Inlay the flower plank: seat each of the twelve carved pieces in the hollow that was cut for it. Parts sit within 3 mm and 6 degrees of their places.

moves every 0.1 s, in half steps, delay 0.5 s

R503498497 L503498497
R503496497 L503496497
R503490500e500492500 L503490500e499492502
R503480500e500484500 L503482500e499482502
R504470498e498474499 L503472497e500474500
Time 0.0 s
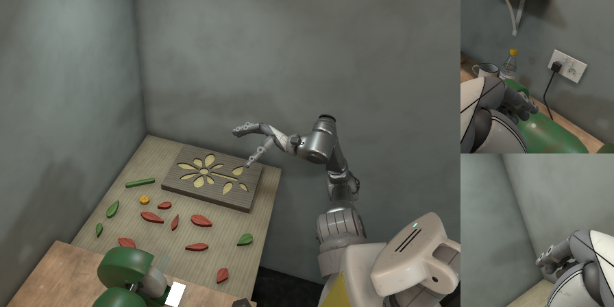C543 R524686449417554486471479594104t509490633i525612635m507613635r489613631e620733455 L482676309457560568584499554104t509510633i525388635m506387635r489387631e520656204

R503464497e498466499 L503464497e498468499
R503456497e500458500 L503456497e500460500
R501448498e499450504 L504450498e500454500
R503442500e495442509 L504442498e502450501
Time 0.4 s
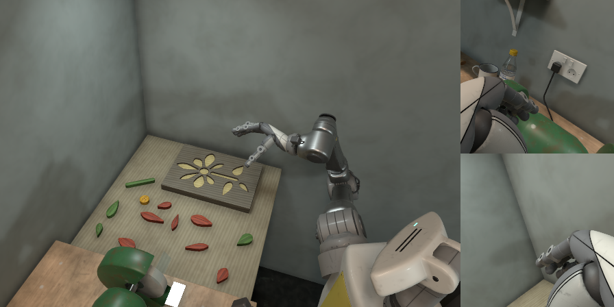C543 R524685449417554486471480594104t509490633i525612635m507613635r489613631e620733455 L482675309457560568584499554104t509510633i525388635m506387635r489387631e520656204

R503446497e498448506 L501448498e502454501
R503454497e499456502 L501456498e500458500
R503458497e498460499 L503458497e500460500
R501456498e500458500 L503456497e500458500
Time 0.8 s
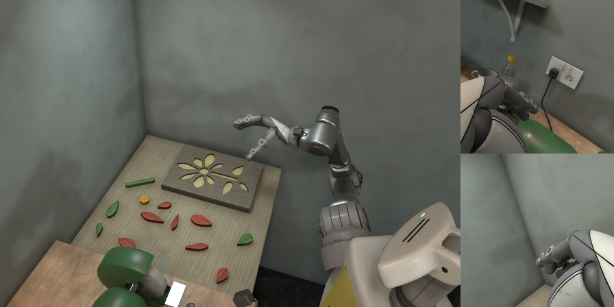C543 R524677449417554486471480594104t509490633i525612635m507613635r489613631e620726455 L482667309457560568584499554104t509510633i525388635m506387635r489387631e520649204

R503452500e500456500 L503454497e500456500
R504452498e500454500 L504452498e499456502
R503456497e498458499 L504456498e499458502
R503454497e499456502 L501456498e499458502
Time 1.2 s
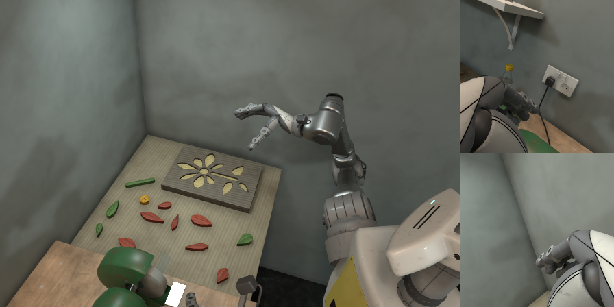C543 R524667449417554486471480594104t509490633i525612635m507613635r489613631e620715456 L482656309457560568584499554104t509510633i525388635m506387635r489387631e520639205

R501456498e500458500 L501456498e500458500
R504456498e500460500 L503456497e500458500
R504458498e500462497 L504458498e500460500
R503454497e500458500 L504456498e499458502
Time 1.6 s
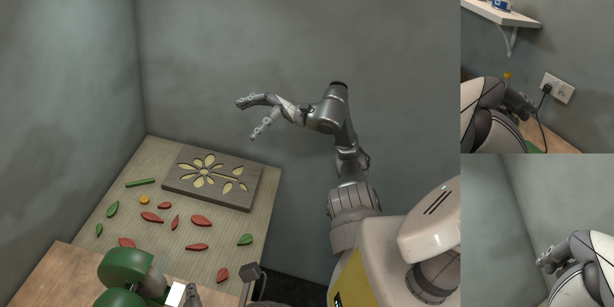C543 R524657449417554486471480594104t509490633i525612635m507613635r489613631e620706456 L482647309457560567584499554104t509510633i525388635m506387635r489387631e520630204

R501452498e499454502 L503454497e499456502
R503452497e499454502 L503452497e500456500
R503456497e500458500 L503456497e500458500
R503456497e500458500 L504456498e499458502
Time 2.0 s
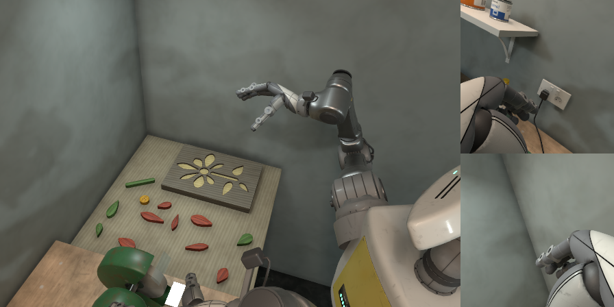C543 R524648449417554486471480594104t509490633i525612635m507613635r489613631e620697456 L482638309457560568584499554104t509510633i525388635m506387635r489387631e520621204

R504456498e500458500 L504456498e499458502
R504454498e500458500 L503456497e500458500
R504454498e498458499 L503456497e500458500
R503452497e499454502 L503452497e499456502
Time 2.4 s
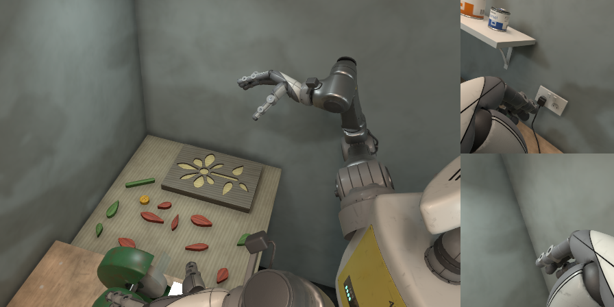C543 R524640449417554486471480594104t509490633i525612635m507613635r489613631e619688456 L482630309457560567584499554104t509510633i525388635m506387635r489387631e520612204

R503454497e499456502 L504454498e499456502
R501456498e500458500 L503456500e499458502
R503456500e500458500 L503456500e499458502
R504456498e500460500 L503458497e500460500
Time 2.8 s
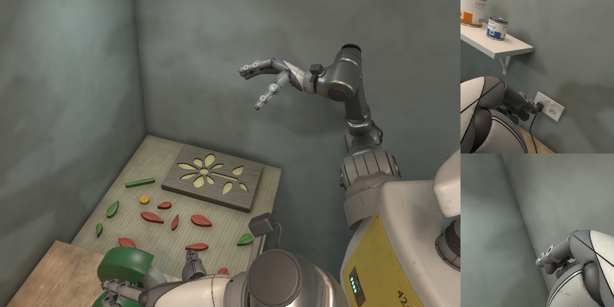C543 R524630449417554486471480594104t509490633i525612635m507613635r489613631e620679456 L482620309457560567584499554104t509510633i525388635m506387635r489387631e520603204

R503462497e501466496 L503464497e498464499
R503472497e502476491 L503472497e497470500
R503482497e501484493 L503482497e497480500
hold
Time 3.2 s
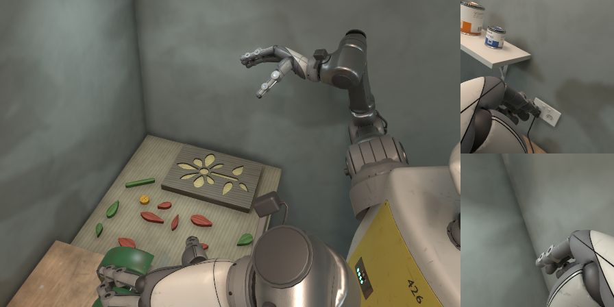C543 R524621449417554486471480594104t509490633i525612635m507613635r489613631e620670456 L482611309457560568584499554104t509510633i525388635m506387635r489387631e520593205

L504496498
R504496498
hold
hold
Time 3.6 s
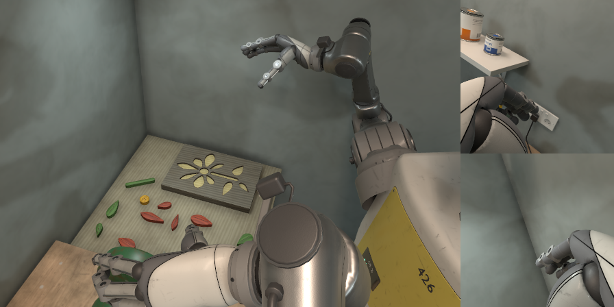C543 R524614449417554486471479594104t509490633i525612635m507613635r489613631e620662455 L481604309457560567584499554104t509510633i525388635m506387635r489387631e520586204

hold
Ri499500500m500495500r500499500
Ri496500500m499469495r499481501
Ri494500500m499443473r499449488
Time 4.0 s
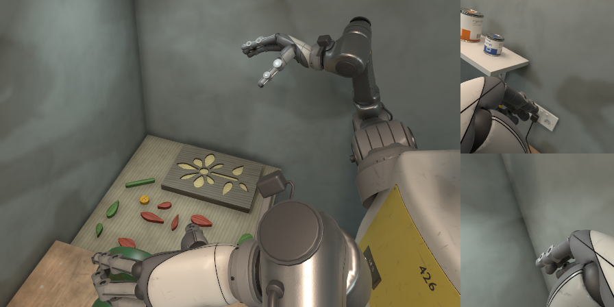C543 R524614449417554486471480594104t509490633i525612635m507613635r489613631e620662455 L482604309457560567584499554104t509510633i525388635m506387635r489387631e520585204

Ri493500499m500445455r500435456
Rm500470454r501454447
Rm501491477r502483459
hold
Rm501499495r501499493
Rt501503501i500501500r500501495
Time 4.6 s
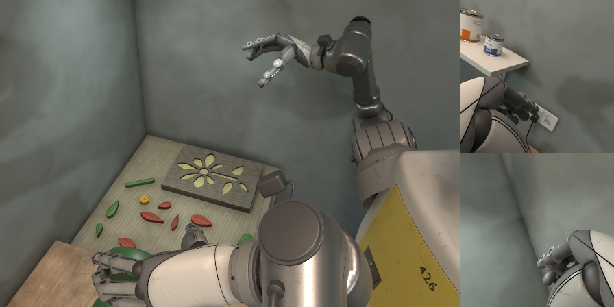C543 R524614449417554486471480594096t509490633i522612635m506591633r488600632e620662455 L482604309457560568584499554104t509510633i525388635m506387635r489387631e520585204

R503496497t501507501i500498500m500500496
Rt502510501i500495500
R503496497t502510500i500491500
Rt502509500i500491500
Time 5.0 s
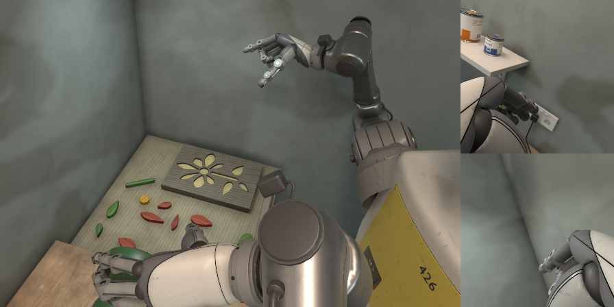C543 R524614449417554486471480594071t509490633i517608636m506547586r489543576e620662455 L482604309457560568584499554104t509510633i525388635m506387635r489387631e520585204

Rt502509500i500490500
Rt502510500i500490500
Rt502510500i500490500
Rt502510500i500490500
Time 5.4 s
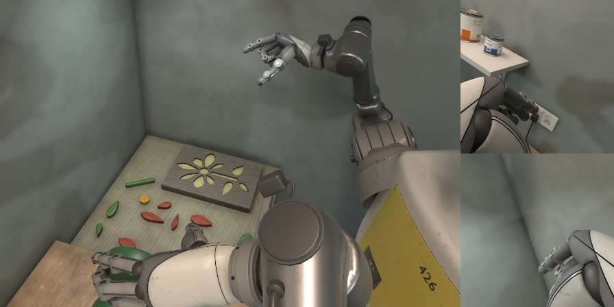C543 R524614449417554486471480594063t510497634i517605636m507547580r489544571e620661455 L482604309457560568584499554104t509510633i525388635m506387635r489387631e520585204

R505496497t502509500i500490500
R507494495t501507500i499495500
Rt500498500i500497499
Rt500510498i501485497m500500498r500500498
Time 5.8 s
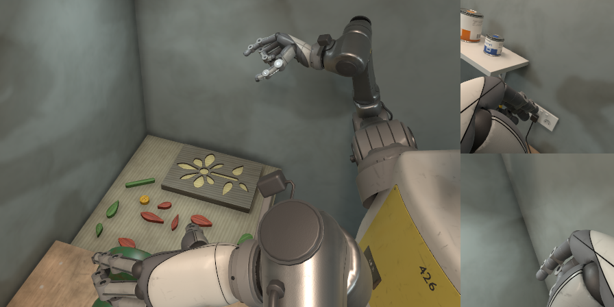C543 R524614449417554486471480594044t512509634i517592636m507547580r489544571e620661455 L482604309457560568584499554104t509510633i525388635m506387635r489387631e520585204

Rt500499500i500499500m500500499r499500500
Rt500502500m500500501r500500501
Rm500500501r500500501
R501498496497498503500
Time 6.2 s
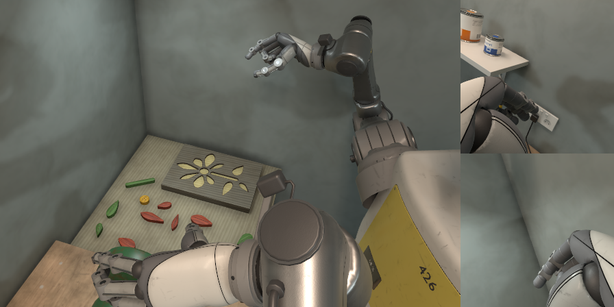C543 R524613448417554486471480594027t514520634i517580636m507547580r489544571e620661455 L482604309457560568584499554104t509510633i525388635m506387635r489387631e520585204

R495498490490496505500e498504499
R487500484482494508500e498502499
R483500477471492512500e498506499
R476498469462490517500e497512497
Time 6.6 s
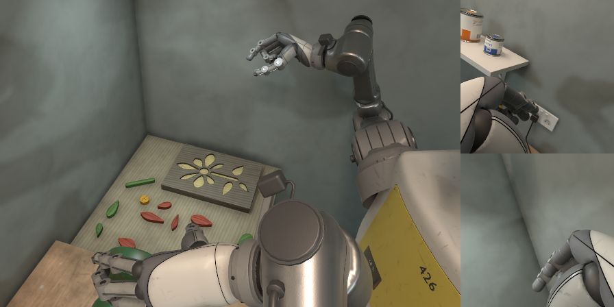C543 R524613448417554486471480594024t514522634i517577635m507547580r489544571e620661455 L482604309457560568584499554104t509510633i525388635m506387635r489387631e520585204

R473496464450486521500e495514493
R469496460438484523500e495520490
R467494458427484524500e495522488
R467490458415484525500e493522486
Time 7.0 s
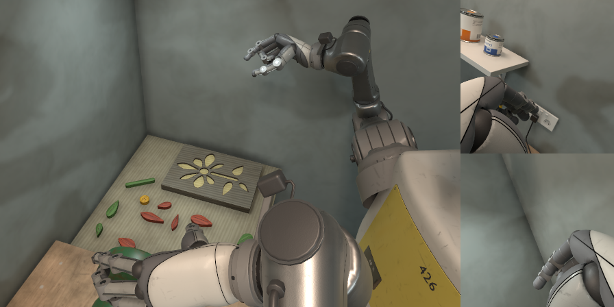C543 R522613447416550481469485594024t514522634i516579636m507547580r489544571e620661455 L482604309457560568584499554104t509510633i525388635m506387635r489387631e520584204

R469486463404482523500e495526485
R469484471391482520500e493528483
R470484480378482516500e492530482
R470490492368482513500e491534479
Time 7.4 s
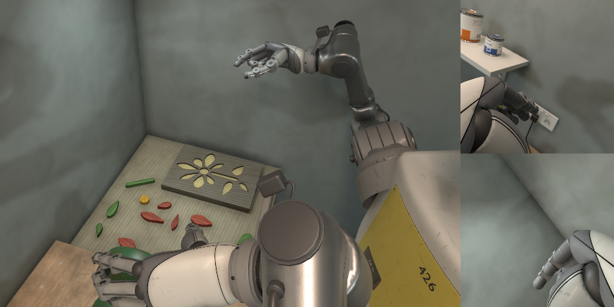C543 R516612439413528459461513591024t514522634i516579636m507547580r489544571e619664454 L482604309457560568584499554104t509510633i525388635m506387635r489387631e520585204

R467496508360480509500e493534478
R464506524351480504500e491534477
R459522536344480498500e488534474
R457542544339480494500e489536472
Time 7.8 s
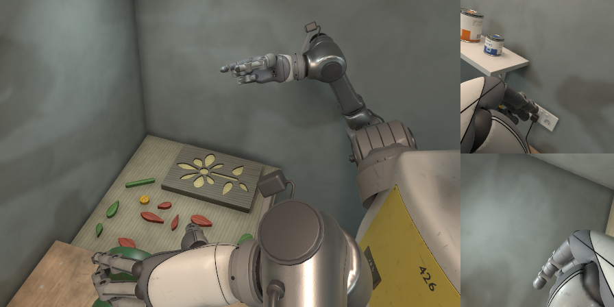C543 R509608431418480446446559560024t514522634i516579636m507547580r489544571e618669451 L482604309457560567584499554104t509510633i525388635m506387635r489387631e520584204

R453562549336480491500e488536471
R448586551335480490500e489536470
R447606547336482488500e489534470
R446628538337486487500e491532468
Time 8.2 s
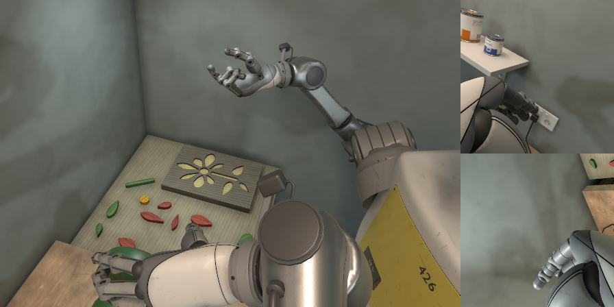C543 R501605434426435481439576478024t514522634i516579636m507547580r489544571e616676447 L482604309457560567584499554104t509510633i525388635m506387635r489387631e520585205

R449642525342490488500e492530469
R454654513346496489500e494526471
R463666503350502487500e497524473
R479664500360510488500e501516477
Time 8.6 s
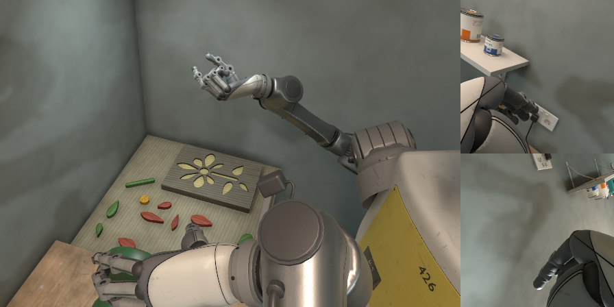C543 R490619447420456542450507413024t514522634i516579636m507547580r489544571e614683441 L482604309457560567584499554104t509510633i525388635m506387635r489387631e520585205

R496664502369518487500e509508484
R513658503380526486500e513502488
R524654500392532484500e516502490
R531642495405534484500e514500493
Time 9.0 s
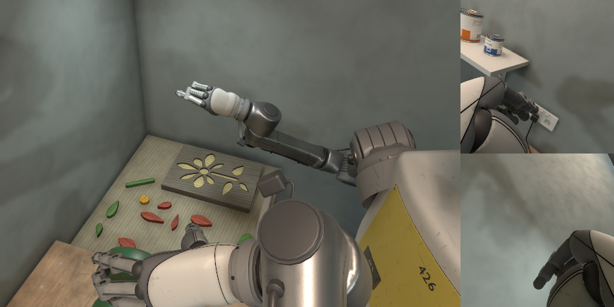C543 R479651454415522548453425453024t514522634i516579636m507547580r489544571e612690434 L482604309457560567584499554104t509510633i525388635m506387635r489387631e520584205

R536632492418536485500e512500495
R537618487431536485500e510498495
R539602486442532484500e507500495
R536584486454528486500e505500497
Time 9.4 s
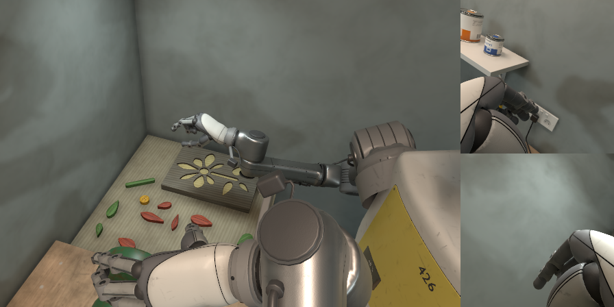C543 R476687453422561514447424539024t514522634i516579636m507547580r489544571e614693428 L482604309457560567584499554104t509510633i525388635m506387635r489387631e520584205

R531568485464524490500e503500500
R525548490475518492500e502498501
R518530492485512493500e499498502
R510510495493506496500e497498503
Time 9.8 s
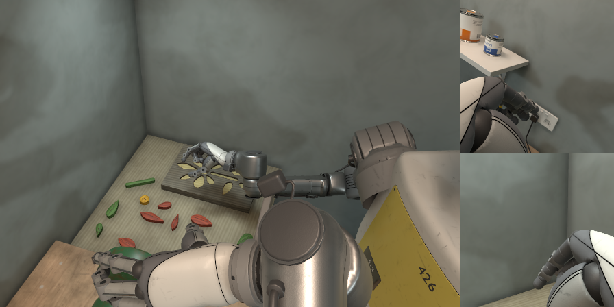C543 R483716451429570491458469585024t514522634i516579636m507547580r489544571e617694426 L482604309457560567584499554104t509510633i525388635m506387635r489387631e520584205

R504500498
hold
hold
hold
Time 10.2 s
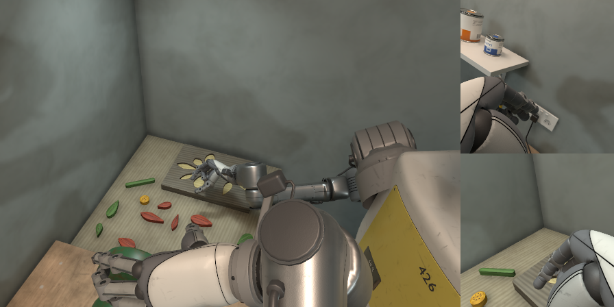C543 R490732448432571483473498596024t514522634i516579636m507547580r489544571e618694424 L482604309457560568584499554104t509510633i525388635m506387635r489387631e520584205

hold
R498500499
R493506496
R480518493
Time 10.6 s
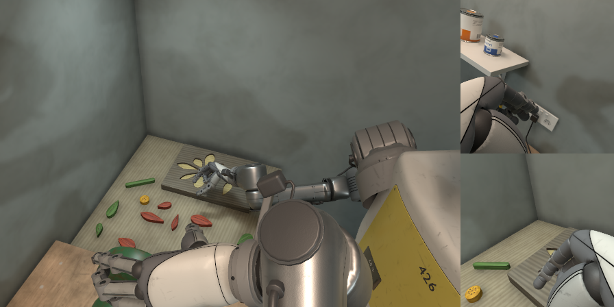C543 R491733447433572482476501597024t514522634i516579636m507547580r489544571e619693425 L482604309457560568584499554104t509510633i525388635m506387635r489387631e520584205

R464530490
R448542490500502500500
R441548489e433534477
R445544490e437528478
R457536492e449522480
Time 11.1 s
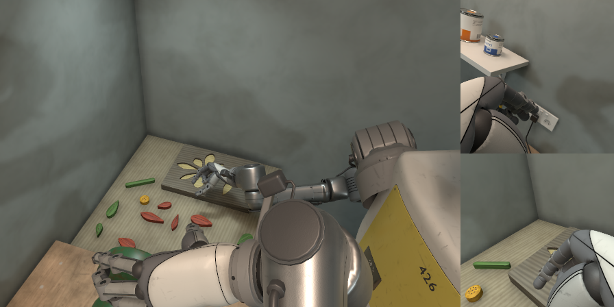C543 R490734447433572482475501597024t514522634i516579636m507547580r489544571e618694424 L482604309457560568584499554104t509510633i525388635m506387635r489387631e520584205

R474522493502502501500e465514486
R488510495e480506493
R497502497e490502497
Re494502498
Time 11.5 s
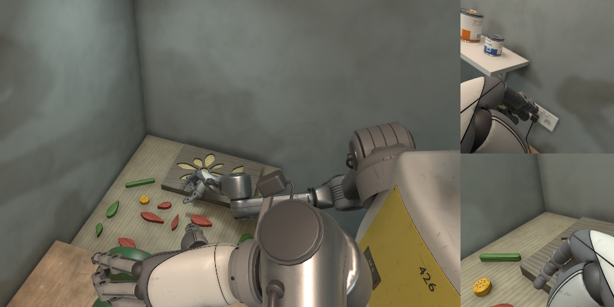C543 R480743446433572482476501597024t514522634i516579636m507547580r489544571e607700420 L482604309457560567584499554104t509510633i525388635m506387635r489387631e520584205

hold
hold
R490508499t501502500i500497500
R476520500t501505500i500494500
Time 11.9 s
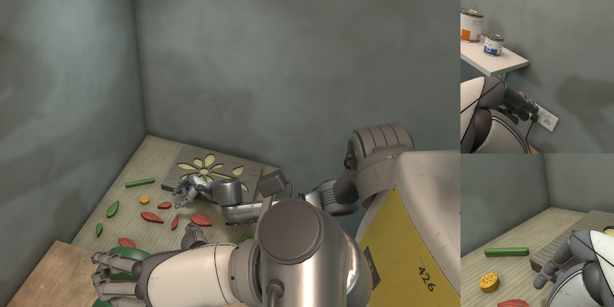C543 R473749444432572483477501597024t514522634i516579636m507547580r489544571e600703417 L482604309457560568584499554104t509510633i525388635m506387635r489387631e520584205

R469526499t501505500
R467526498t501504500i500494499
R476520498t501503500i500494499
R487512497t501503500i500495500
Rt501503500
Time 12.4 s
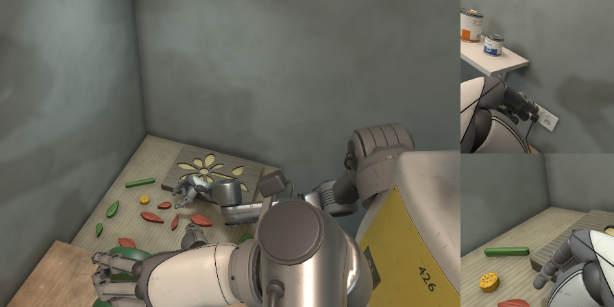C543 R472749444432572483477501597024t514523634i516579636m507547580r489544571e598703417 L482604309457560568584499554104t509510633i525388635m506387635r489387631e520584205

Rt501503500i500496500
Rt500504500i500495500
R501498498t500501500i500498500
Rt500505499i500495498m500500499r500500499
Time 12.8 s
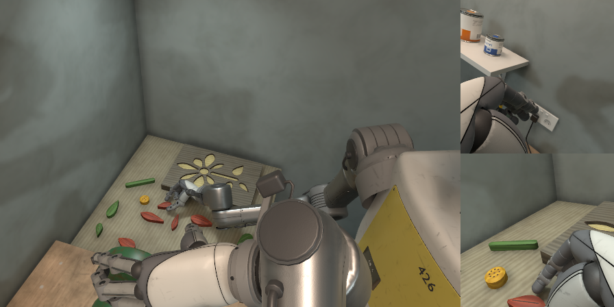C543 R465755444432572483477501597015t515528634i517571635m507547580r489544571e591706414 L481604309457560567584499554104t509510633i525388635m506387635r489387631e520584205

Rt501509498i502491497m500500496r500500497
Rt501511497i502489497r500500497
R503496500t501511497m500500497r500500497
R503482500500498500500t501512497i501489497m500500497r500500497
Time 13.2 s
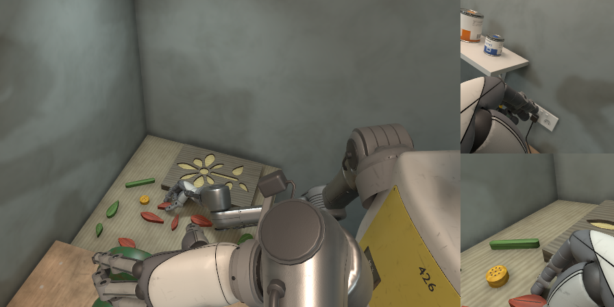C543 R465756444432572483477501597011t515530634i517568636m507547580r489544571e590706413 L482604309457560568584499554104t509510633i525388635m506387635r489387631e520584205

R503464500t501512497m500500497r500500497
R503442500500500500500t501512497m500500497r500500497e506486529
R506430500501504498500t501512497m500500497r500501497e505486531
R512434505500512497500t501512497m500500497r500501497e505492515
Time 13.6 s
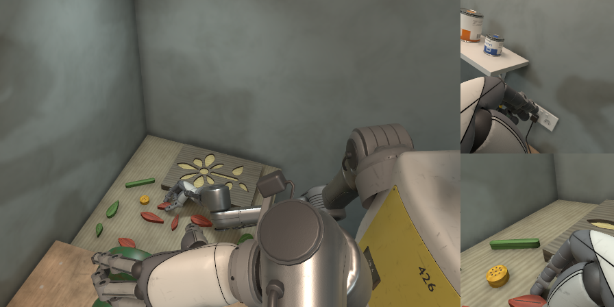C543 R464756444432572484477501597010t515531634i517566635m507547578r489544569e590706413 L482604309457560568584499554104t509510633i525388635m506387635r489387631e520584205

R524446512500524497500t501512497m500500497r500501497e501504493
R537468521501538496500t501512497m500500497r500501498e497516466
R549486529501550493500t501512497m500501497r500501498e489524448
R558496534501558493500t501512497r500501499e478526439
